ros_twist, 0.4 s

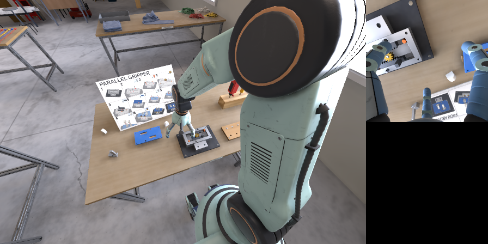R 376 87 95, -2 7 -100, 75 66 3, 134, tips 0 -75 147, 65 37 147, -65 38 147. Base. Camera 41 186 658, 55 -19 -81, -32 -95 0

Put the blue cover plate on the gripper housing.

twist: {linear: {x: 0.035, y: 0.089, z: -0.001}, angular: {x: -0.04, y: -0.01, z: 0.47}}
gripper: {position: 0.134}
thumb: {thumb_x: 0.000, thumb_y: 0.000, thumb_z: 0.000}
index: {index_x: 0.000, index_y: 0.000, index_z: 0.000}
middle: {middle_x: 0.000, middle_y: 0.000, middle_z: 0.000}
cmd_vel: {linear: {x: 0.000, y: 0.000}, angular: {z: 0.000}}
